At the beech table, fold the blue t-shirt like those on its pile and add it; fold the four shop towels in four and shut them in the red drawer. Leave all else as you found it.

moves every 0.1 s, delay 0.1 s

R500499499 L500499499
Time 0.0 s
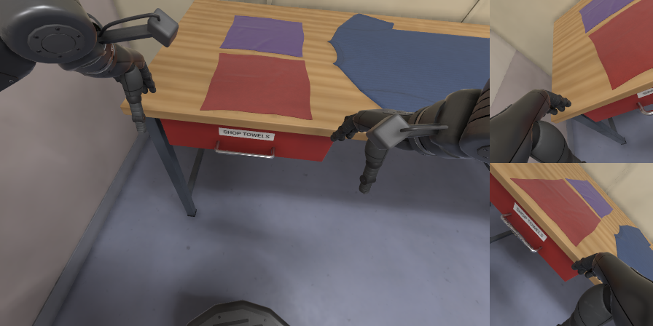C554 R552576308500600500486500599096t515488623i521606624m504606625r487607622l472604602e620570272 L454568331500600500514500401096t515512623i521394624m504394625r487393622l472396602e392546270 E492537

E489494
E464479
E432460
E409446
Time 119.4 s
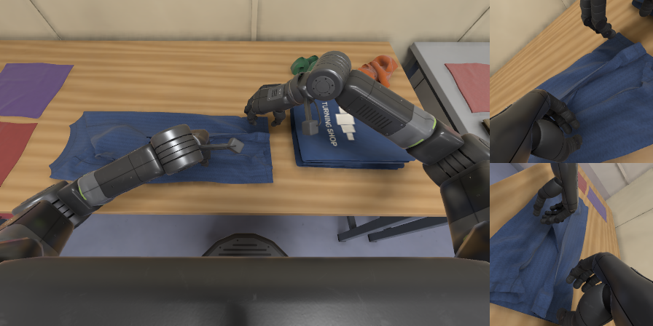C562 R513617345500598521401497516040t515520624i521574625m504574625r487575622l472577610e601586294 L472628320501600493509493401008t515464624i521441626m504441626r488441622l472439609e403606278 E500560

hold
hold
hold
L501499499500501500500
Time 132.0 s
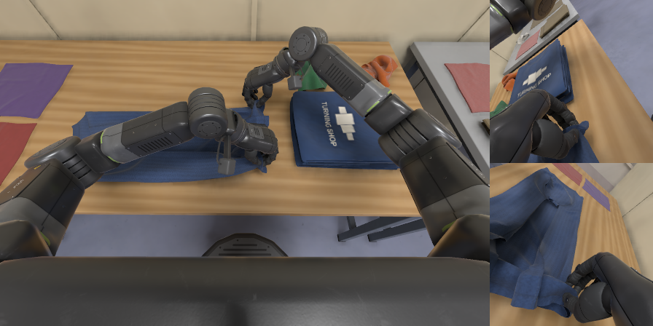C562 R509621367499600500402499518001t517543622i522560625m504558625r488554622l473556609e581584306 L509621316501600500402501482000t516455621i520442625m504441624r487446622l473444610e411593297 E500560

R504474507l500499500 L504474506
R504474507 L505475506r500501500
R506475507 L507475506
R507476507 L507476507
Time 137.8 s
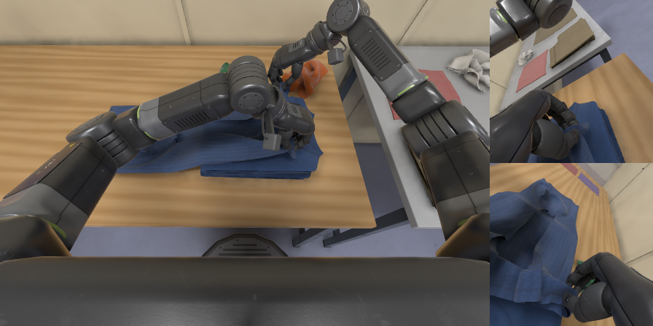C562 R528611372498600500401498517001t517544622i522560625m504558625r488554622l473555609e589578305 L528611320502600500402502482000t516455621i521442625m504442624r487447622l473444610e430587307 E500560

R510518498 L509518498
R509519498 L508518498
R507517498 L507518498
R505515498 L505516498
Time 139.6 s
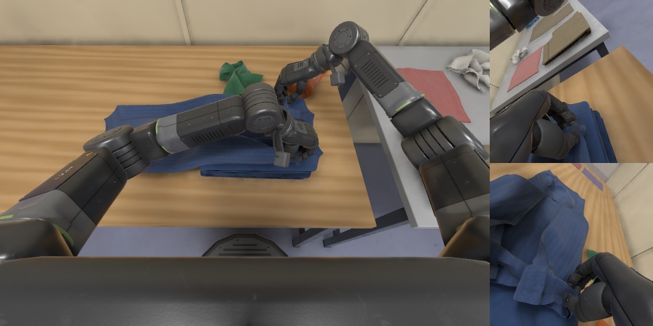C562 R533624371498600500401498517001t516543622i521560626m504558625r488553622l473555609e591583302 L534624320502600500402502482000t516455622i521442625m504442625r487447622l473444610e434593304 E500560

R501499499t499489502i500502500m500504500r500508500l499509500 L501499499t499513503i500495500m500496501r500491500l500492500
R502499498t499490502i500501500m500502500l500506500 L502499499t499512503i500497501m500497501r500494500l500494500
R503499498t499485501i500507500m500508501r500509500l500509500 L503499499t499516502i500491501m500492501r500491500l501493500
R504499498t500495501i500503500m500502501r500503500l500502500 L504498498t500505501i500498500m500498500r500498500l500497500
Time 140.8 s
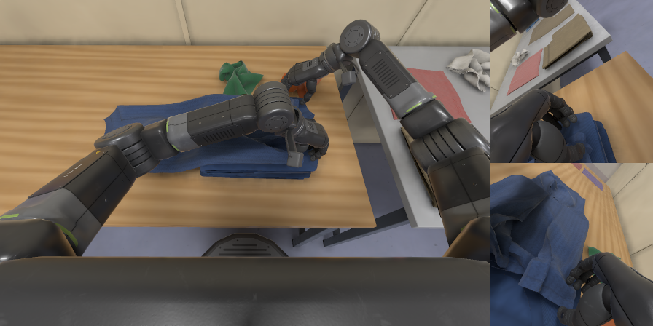C562 R539622370498600500401498517035t515522625i521573625m504572626r487572622l472574609e594583300 L539622319502600500402502482032t515477625i521430626m504429626r487429622l473427609e439593305 E500560

R499483500i500503500 L500483499
R497482501 L497483500
R495481501e500489505 L496482501
R495482502 L494483502
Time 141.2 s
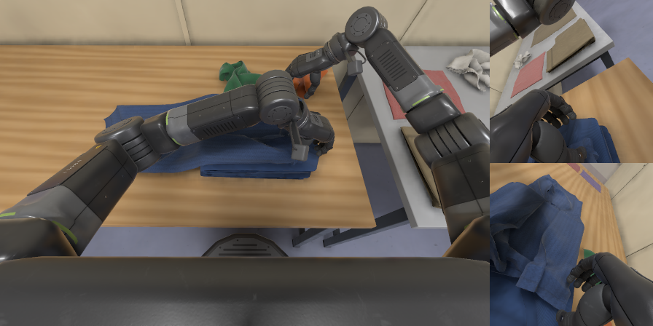C562 R539615371498600500401498517044t515517625i521576625m504576625r487576622l472579609e595581301 L540615319502600500402502482044t515482625i521424626m504423626r487423622l473421609e441590307 E500560

R494484502 L493484502
R492486502 L492486502
R492488502 L492488502
R492490502 L493490502
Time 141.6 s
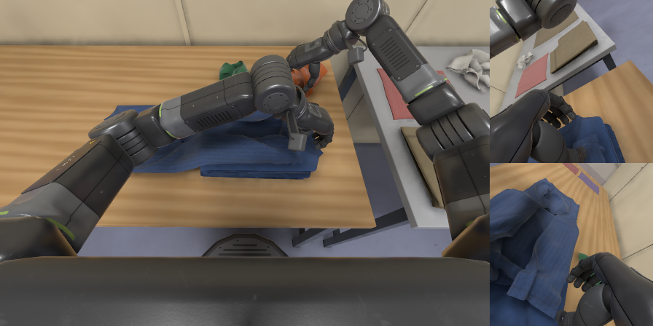C562 R536609372498600500401498517044t515517625i521576625m504576625r487576622l472579609e594577303 L537609320502600500402502482044t515483625i521424626m504423626r487423622l473421609e439587309 E500560

R494493501 L494492501
R496495500 L496495500
hold
hold
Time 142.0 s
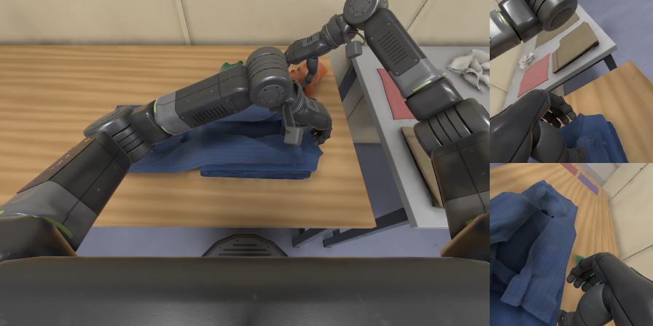C562 R535607373498600500401498517044t515517625i521576625m504576626r487576622l472579609e592576304 L536607321502600500402502482044t515483625i521424626m504423626r487423622l473421609e438586309 E500560

L499499499
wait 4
R498498499 L498498499
hold
hold
hold
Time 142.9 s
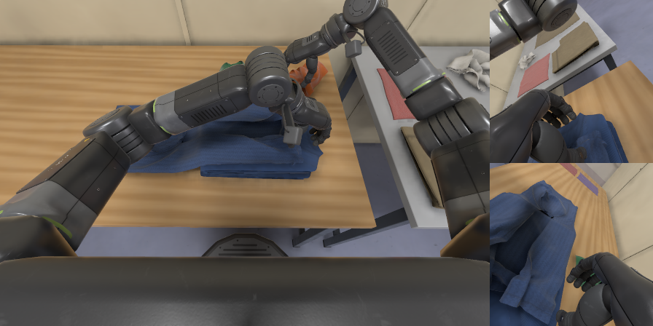C562 R535607373498600500401498517044t515517625i521576625m504576626r487576622l472579609e592576305 L535607321502600500402502482044t515483625i521424626m504423626r487423622l473421609e438586309 E500560

R498499497500500501500 L497499499500501502500
R497500495501499504500 L495500500500501504500t500501500i500499500r500499500l500499500
R497502492501498507500 L492502500499502508500t500502500i500498500m500498500r500498500l500498500
R497505491501497510500 L491504500499503512500t500501500i500499500m500499500r500499500l500499500
R497508491502497511500 L491508501498504515500t500503500i500497500m500497500r500497500l500497500
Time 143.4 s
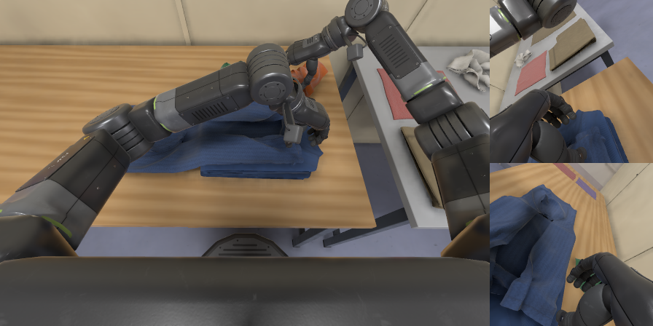C562 R534608371493600501401493515044t515517625i521576625m504576626r487576622l472579609e594578303 L533607321496600500401496484045t515483625i521423626m504423626r487422622l473420609e439584310 E500560

R499512491502497512500 L493511500498505515500t500502500i500499500m500499500r500499500l500499500
R500515493502496512500 L496513500498505515500t500504500i500496500m500497500r500497500l500496500
R500517495501496512500 L498515499499504514500
R499519497501498508500 L499518499499503510500l500498500
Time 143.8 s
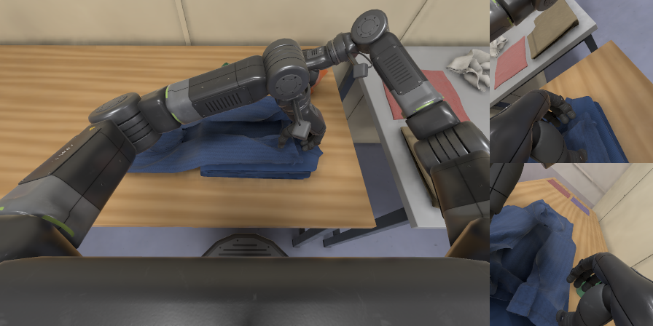C562 R533612368477597503403477510044t515517625i521576625m504576626r487576622l472579609e596584298 L530612322475597498404475490050t514486625i521421626m504421626r487420622l472418609e444579312 E500560

R499519498500499504500 L499520499
R500516499 L500517499
R500511499 L500511499500500500500
L500505499
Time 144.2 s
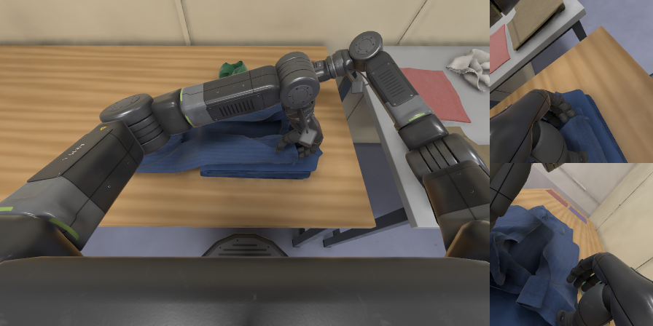C562 R532620368469595502405469508044t515517625i521576625m504576626r487576622l472579609e594589296 L530620322466594497406466493054t514488625i521418626m504419626r487418622l472416609e448580312 E500560

hold
hold
R499499499
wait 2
R499499499
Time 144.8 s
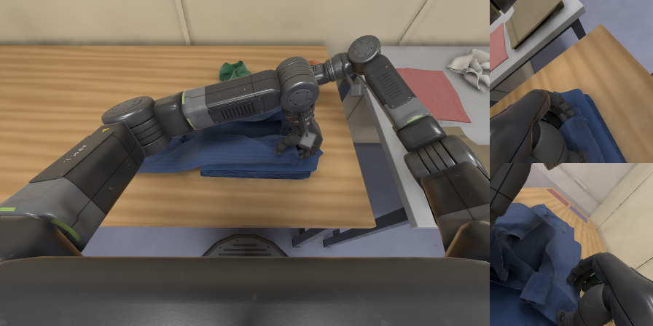C562 R533622368469595502405469508044t515517625i521576625m504576626r487576622l472579609e594590296 L530621322466594497406466493054t514488625i521418626m504419626r487418622l472416609e448581312 E500560

R499500499 L499500499
hold
R499500499
R498500499 L499500499
hold
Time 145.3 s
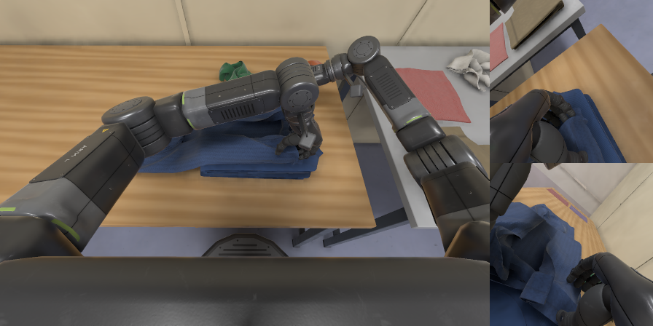C562 R533622368469595502405469508044t515517625i521576625m504576626r487576622l472579609e594590296 L530621322466594497406466493054t514488625i521418626m504419626r487418622l472416609e448581311 E500560

R499500499
R499500499
hold
R498500499 L498500499
hold
Rt501500499 L499499499
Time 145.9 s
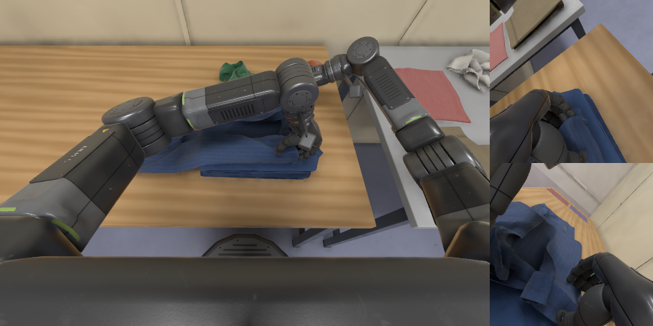C562 R533622368469595502405469508044t515517625i521576625m504576625r487576622l472579609e594590296 L530622322466594497406466493054t514488625i521418626m504419626r487418622l472416609e448581311 E500560

hold
Li500501500
hold
R499499499
hold
Rt501500501
R500499499 L500500499
R501500499 L502500499
R502500500 L504500498
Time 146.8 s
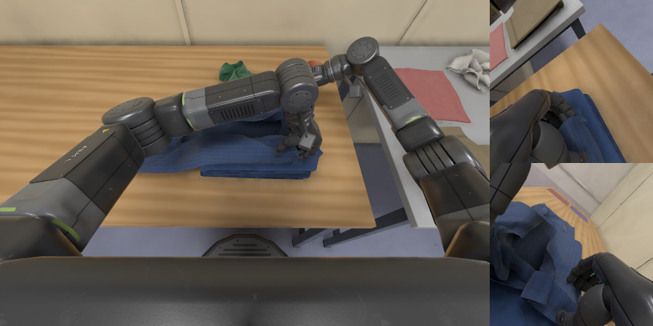C562 R533623368469595502405469508044t515517624i521576625m504576625r487576622l472579609e594590296 L530622322466594497406466493054t514488625i521419626m504419626r487418622l472416609e448581311 E500560

R503500500 L505500498i500499500
R503500500t500499500 L505500498
R503501500 L505501498m500499499
R503501500t499498500 L506501497
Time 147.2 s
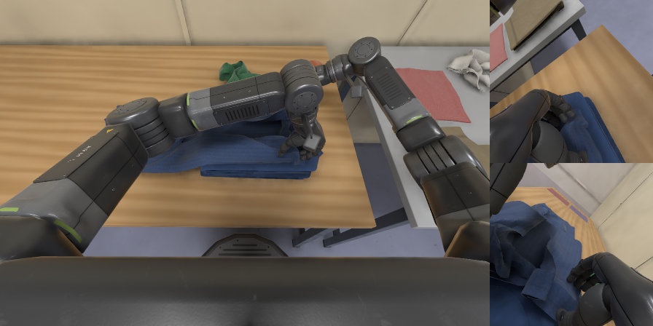C562 R534623368469595502405469508042t516519624i521576625m504576625r487576622l472579609e594590296 L532622321466594497406466493053t514488625i521420626m504419626r487418622l472416609e450581311 E500560

R504500499 L506501497
R504500499501500500500t499496501 L506501497i500496499m500498500
R503500500 L506501498
R503501500t499496501 L506501498i500494500
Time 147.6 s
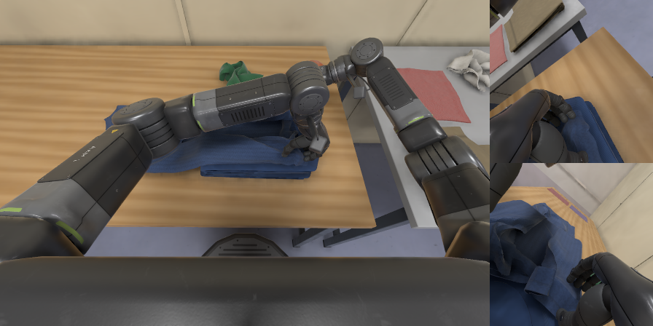C562 R536623368469595503405469508042t516519624i521576625m504576625r487576622l472579609e594590295 L535623321466594497406466493052t514488625i521422625m504419625r487418622l472416609e453581311 E500560

R503501500t499495500 L505501498
R503501500t498494500 L504501498i500494501m500497501
L503501498i501493501
R502501500t498493500 L502501498500500501500
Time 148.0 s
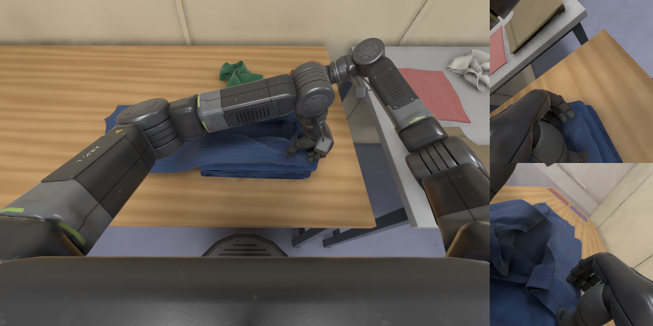C562 R537623369469595503405469508041t516520624i521576625m504576625r487576622l472579609e595590296 L537623320466594497406466493053t514488625i520421625m504419625r487418622l472416609e455581311 E500560

Rt498493500 Li501492500m500497501
Rt498492500
Li501491500m500497501
Lm500496501
Li501491500
Rt498493501
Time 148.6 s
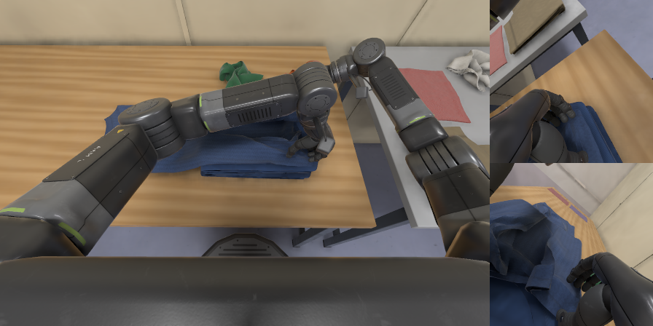C562 R537623369469595503405469508043t515518624i521576625m504576625r487576622l472579609e595590296 L538622320466594497406466493054t514488625i521420625m504419625r487418622l472416609e456581311 E500560

R500500500 L500501499i501491500m500496501
R501495500t498492501 L500495499i501491501e500492504
R500488499 L500487499500500500500i500495501m500498501r500501500l500502500e498484507
R499480499499502498500 L498479500501498497500t501499499i500500501m500501500l500501500e492477510
R496473499499504495500t501503500 L496473499502496494500t501498500i499500500r500502500l500502500e485477510
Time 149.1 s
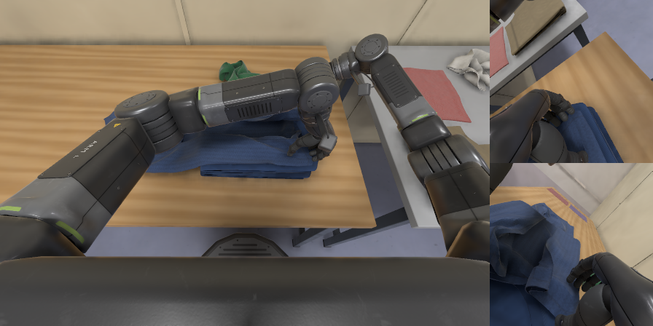C562 R537620369469595503405469508050t513511625i521576625m504576625r487576622l472579609e595589295 L538619320466594497406466493058t515488625i522413626m504416626r487419622l472417609e455578312 E500560

R493471500499506492500t502506499 L491472500502494491500t500498500i500505500m500504500e478484507
R491472501499508491500 L488474501502492489500t500498500i500498499m500501499
R489475503498508490500 L484477503502491488500t500490499i500503500m500503499
R488478504498508490500t500501500 L482480504501491488500t500497500i500501500m500504500r500503500l500503500
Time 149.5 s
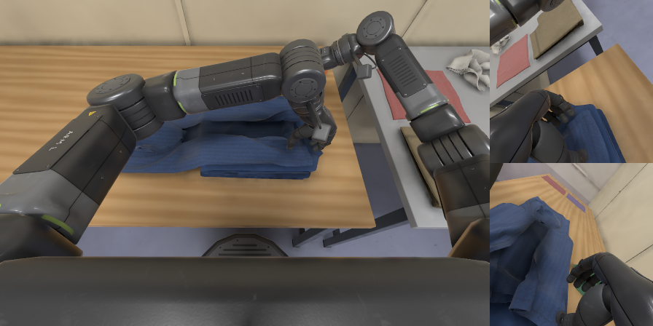C562 R535610369480598503404480517045t515516624i521576625m504576625r487576622l472579609e597584297 L535609321479598498404479483053t515485624i521415626m504419625r487420622l472418609e447572315 E500560

R488482505499506492500t500501500 L483485504501493490500i500505500m500504500
R491489503499505494500 L487491503501496493500
R495494501 L493495500501498497500i500504500
R498497499 Li500501500
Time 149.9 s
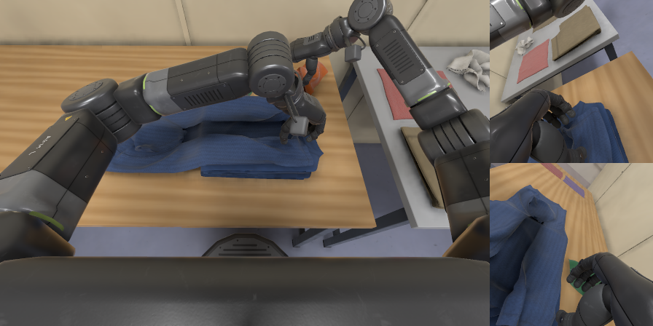C562 R532605371491600502404491526044t515517624i521576625m504576625r487576622l472579609e596579301 L530604322491600498404491475046t515482624i521419626m504423625r487423622l472421609e436574314 E500560

Lt500494499i500503500m500502500
Lt500500499m500500501
Lt500501500i500503500m500499500
Lm500499500 B500502500
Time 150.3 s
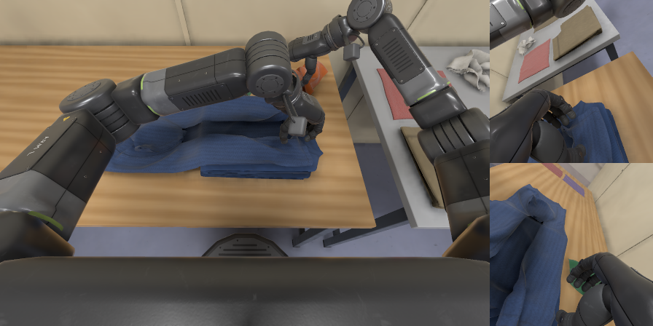C562 R532604371491600502404491526044t515517624i521576625m504576625r487576622l472579609e595578302 L530604322491600498404491474042t515480624i521422626m504424626r487423622l472421609e435574314 E500560

B500508500
B499517500
B498528500
B498537500
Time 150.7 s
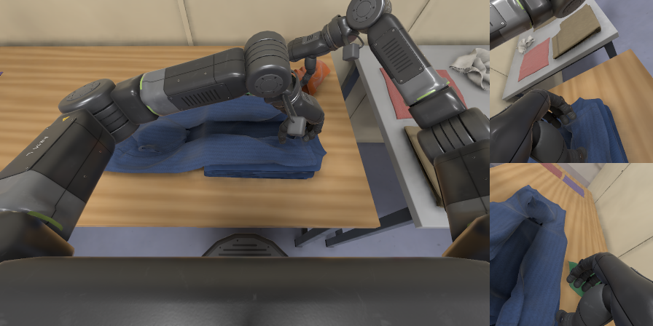C562 R531605371491600502404490526044t515517624i521576625m504576625r487576622l472579609e595578302 L529604322491600498404491474044t515483624i521423626m504423625r487423622l472421609e434574314 E500560

B497545500
B497552499
B497558499
B496562500
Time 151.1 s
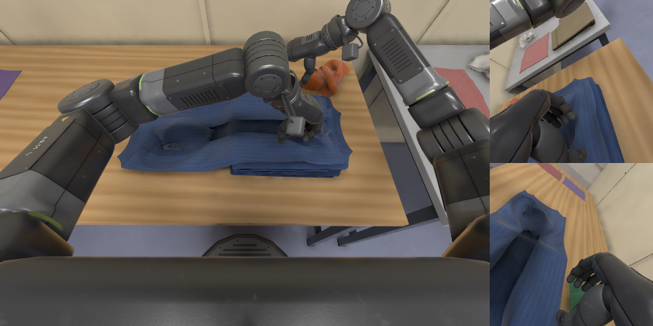C562 R531604371491600502404491526044t515517624i521576625m504576625r487576622l472579609e597578302 L529604322491600498404491474044t515483624i521423626m504423625r487423622l472421609e437574314 E500560

B496566500
L499499499 B496569500
B496568500
B496566500
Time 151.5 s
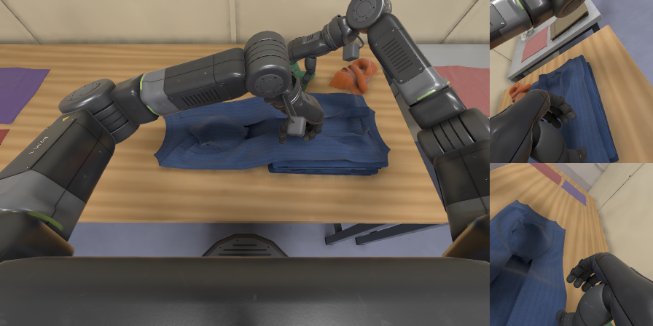C562 R532604371491600502404491526044t515517624i521576625m504576625r487576622l472579609e599578302 L529604322491600498404491474044t515483624i521423626m504423625r487423622l472421609e438574314 E500560

B496563499
B496560499
B496554500
B497547500
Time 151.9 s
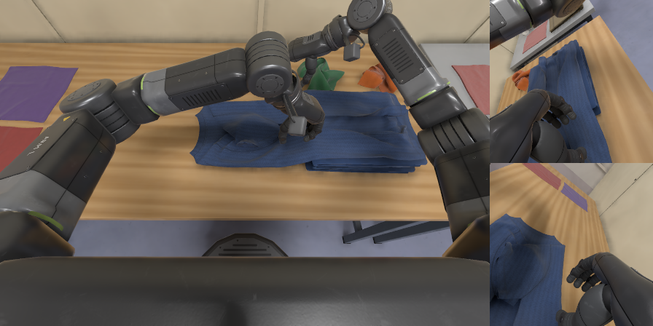C562 R532604371491600502404491526044t515517624i521576625m504576625r487576622l472579609e599579302 L530604322492600498404491474044t515483624i521423626m504423625r487423622l472421609e438574314 E500560

B498541500
B498532500
B499522500
B500511500
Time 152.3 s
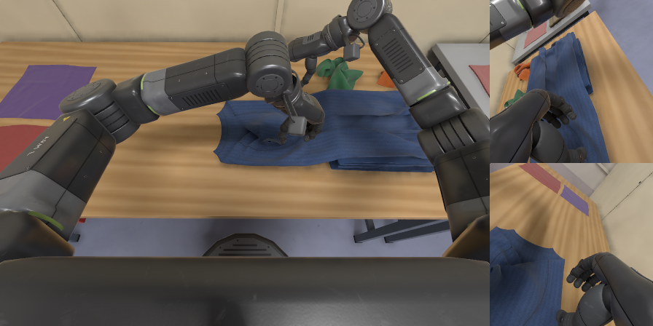C562 R532604371492600502404491526044t515517624i521576625m504576625r487576622l472579609e598579302 L530604322492600498404492474044t515483624i521423626m504423625r487423622l472421609e437574314 E500560

R503499499500500500500
hold
R501499499
hold
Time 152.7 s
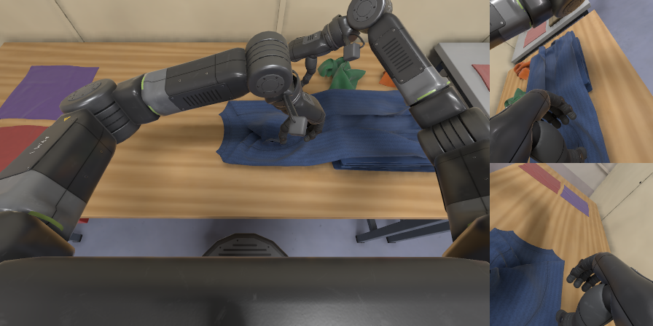C562 R532605371491600502404491526044t515517624i521576625m504576625r487576622l472579609e594578302 L529604322491600498404491474044t515483624i521423626m504423625r487423622l472421609e434574314 E500560

hold
hold
hold
hold
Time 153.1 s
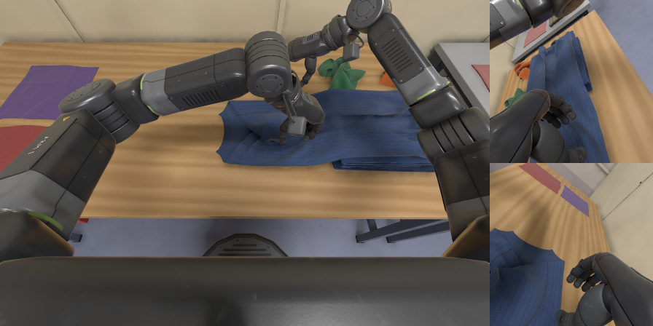C562 R532604371492600502404491526044t515517624i521576625m504576625r487576622l472579609e595578302 L529604322491600498404491474044t515483624i521423626m504423625r487423622l472421609e435574314 E500560

L496499499
R500499499500501500500l500499500 L491499499500499500500t500499500i500501500m500501500
R501499499500503499500 L483499499500498499500
R503500498500504499500r500499500 L477500499501497499500r500501500l500501500
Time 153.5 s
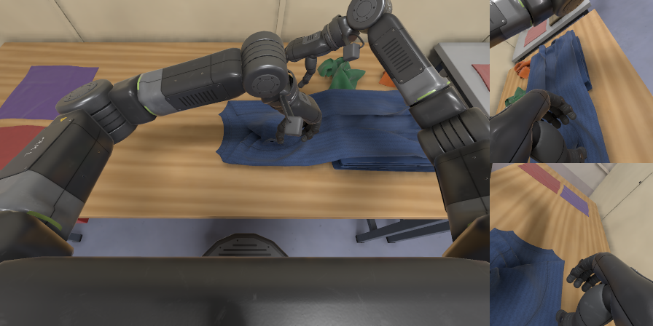C562 R532605371492600502404491527044t515517624i521576625m504576625r487576622l472579609e595578302 L527604322491600498404491473044t515482624i521424626m504424625r487423622l472421609e433574314 E500560

R504500498500506499500t500501500i500499500m500499500 L469501500501495498500i500501500
R505501498499507498500t500502500i500498500m500498500l500499500 L462501501501494498500r500502500l500502500
R504501497499508498500t500505500i500497500 L455502502500493498500t500495500i500503500m500501500
R504503496499510498500t500502500i500498500m500498500r500498500l500498500 L450503503500493498500t500498500i500502500m500502500r500502500l500502500
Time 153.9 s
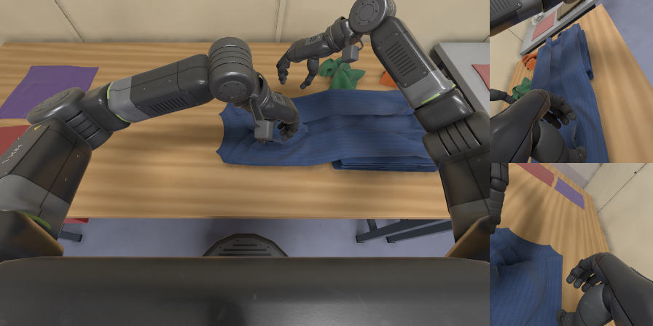C562 R534605371494600502406494535041t515518624i521575625m504575625r487576622l472578609e597579300 L515605323494600499406494466042t515482624i521425626m504424625r487424622l472422609e421576311 E500560

R503504495499511497500t500503500i500498500 L448504505501492497500t500496500i500503500
R502504494499512497500t500508499i500495499m500497499r500498500l501498500 L450505507501491497500t501492499i500506499m500503500r500502500l500502500
R500504493499512497500t500501500i500499500m500499500 L459506508501490497500t500499500i500502500m500501500
R499505492499513497500 L468506510501490498500i500499500m500501500
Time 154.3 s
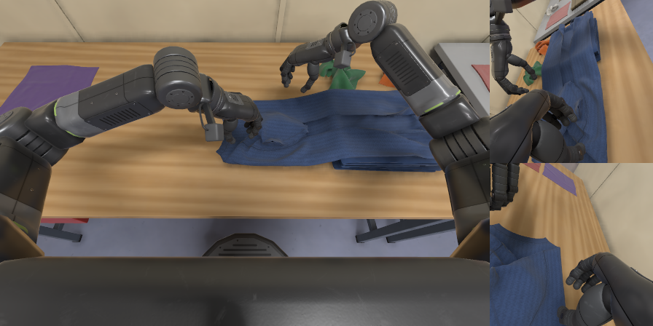C562 R536607369498600501413498549032t515524624i521571625m504572625r487574622l472576609e601579298 L495607325498600500411499455032t515475624i521430625m504427625r487426622l472424609e402578301 E500560

R496506488499514498500 L477507516500487499500
R492506482500515500500 L483508523500485499500t500502500
R485507473500515500500 L486509532500483500500
R479507467500515500500 L487509539501483500500
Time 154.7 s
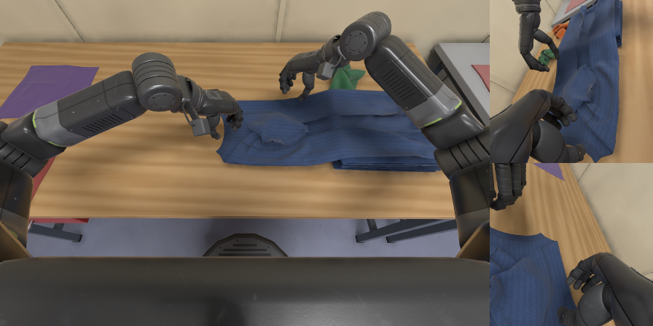C562 R534610364500600500425499566035t515522624i521572625m504573625r487573622l473575609e603581295 L486610333501600500420501439036t515478624i521428625m504427625r487427622l472425609e394579294 E500560

R472507461500516500500 L488510546501483500500e508500506
R468508459500516500500 L490511550501483500500
R465509458499516500500 L492511551501483500500
R464510461499516500500 L493512549501483500500
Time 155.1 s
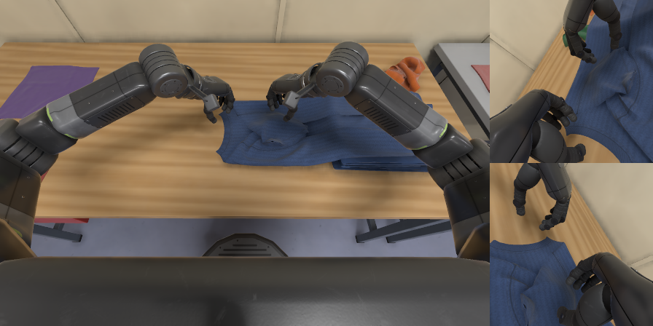C562 R523614349500600501441499580035t515522624i521572625m504573625r487573622l473575609e603587291 L481615352501600500437501422036t515479624i521428625m504427625r487427622l472425609e397580296 E500560

R462511466500516500500 L494513546501482500500
R463512472500515500500 L496513540501483500500
R465512482501513497500 L498514531501486500500
R467514489503511494500 L500515523502490500500
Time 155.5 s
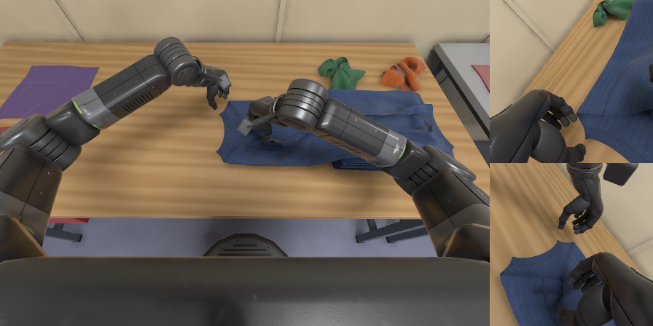C562 R508618336500600500459500591035t515522624i521572625m504573625r487573622l473575609e592595293 L479621370501600500457500410036t515479624i521428625m504427625r487427622l472425609e405582300 E500560

R468517495505509490500e455507515 L503516517
R467520497506507487500 L505517514501498500500
R469520498507505486500 L506518511
R472520498507504487500 L507517509
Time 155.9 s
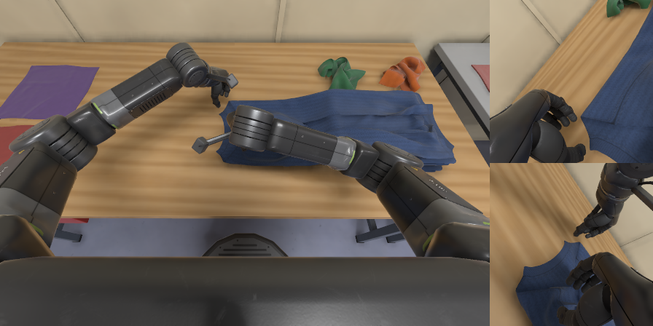C562 R495626334515599506471498596035t515522624i521572625m504573625r487573622l473575609e574599299 L480628377501600501463501407036t515479624i521428625m504427625r487427622l472425609e411584302 E500560

R476519498506503489500 L507515506
R480517498504503491500 L508513504
R484514498503503493500 L506511502
R488511498503502495500 L506508500e504501501
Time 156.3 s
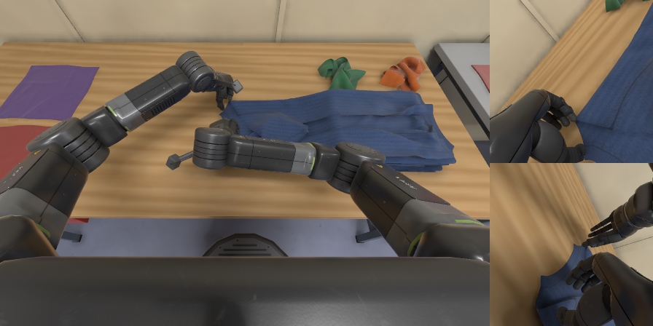C562 R487633334531594512475496597035t515522624i521572625m504573625r487573622l473575609e558601300 L483634380501600501463501407036t515479624i521428625m504427625r487427622l472425609e415587303 E500560

R492507499502501497500 L504505500
R496505499501501498500 L503502500
R498501499501500499500
R500500499
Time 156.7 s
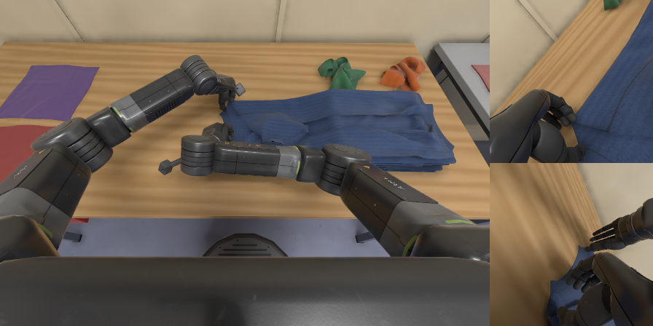C562 R484637334535593514477494597035t515522624i521572625m504573625r487573622l473575609e551601299 L484637381501600501463502407036t515479624i521428625m504427625r487427622l472425609e417587303 E500560

hold
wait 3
R502499499 L501499499
L502499499
hold
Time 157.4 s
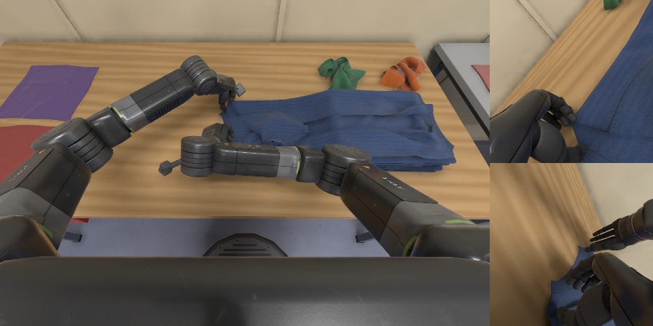C562 R484637334535593514476494597035t515522624i521572625m504573625r487573622l473575609e551601299 L484637381501600502463502407036t515479624i521428625m504427625r487427622l472425609e417587303 E500560

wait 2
R501500500
R502501500 L501500499
R503502500 L501502499
R502502499 L501503499
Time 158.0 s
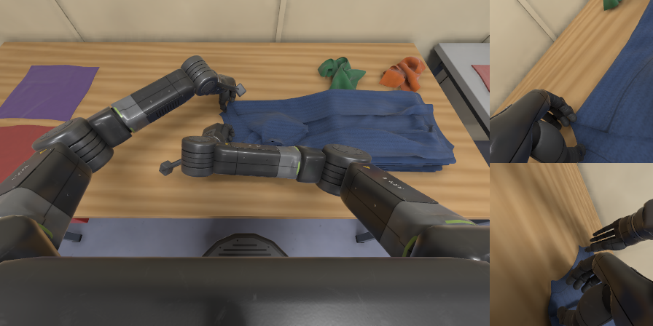C562 R484637334535593514476494597035t515522624i521572625m504573625r487573622l473575609e552601299 L484637381501600502463502407036t515479624i521428625m504427625r487427622l472425609e417587303 E500560

R502502499 L501503499
R502503500 L501502499
R502503500 L501502499
R502503500 L501502499
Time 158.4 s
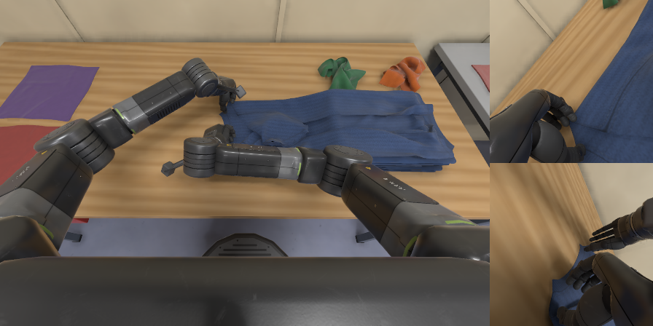C562 R485638334535593514476494597035t515522624i521572625m504573625r487573622l473575609e552602299 L484638381501600502463502407036t515479624i521428625m504427625r487427622l472425609e418588303 E500560

R502502499 L501503499
R502502499 L501503499
R502503500t500499500 L500503499
R502503500 L500503499
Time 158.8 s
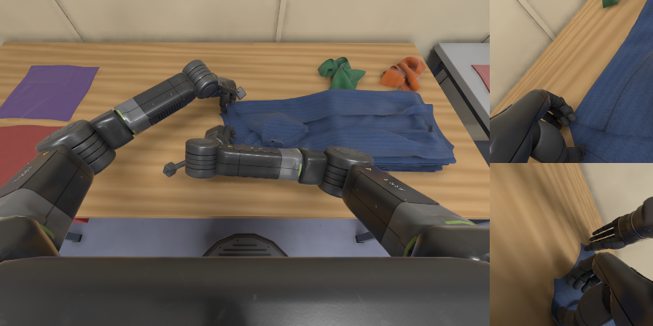C562 R485640335535593514476494597035t515522624i521572625m504573625r487573622l473575609e553602299 L485640381501600502463502407036t515479624i521428625m504427625r487427622l472425609e418588303 E500560

R502503500
hold
Rt501498501 L500503499
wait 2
Rt502498501
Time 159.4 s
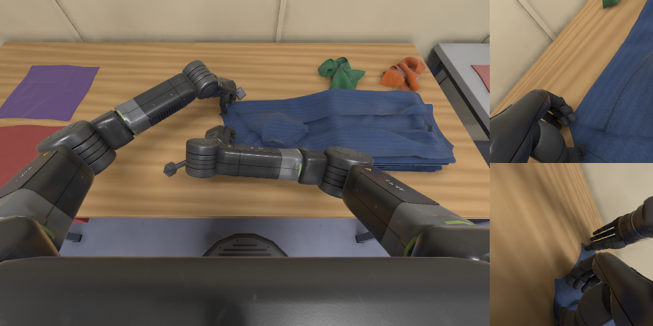C562 R485640335535593514476494597035t514522624i521572625m504573625r487573622l473575609e553602299 L485640381501600502463503407036t515479624i521428625m504427625r487427622l472425609e418589303 E500560

R503503500 Li500499500
hold
Rt503497501
hold
R502503500499501499500 L500503499501500500500i500499501
R502503500497502499500t503497500 L500503498502500500500
R502502500 L500503498502500500500
hold
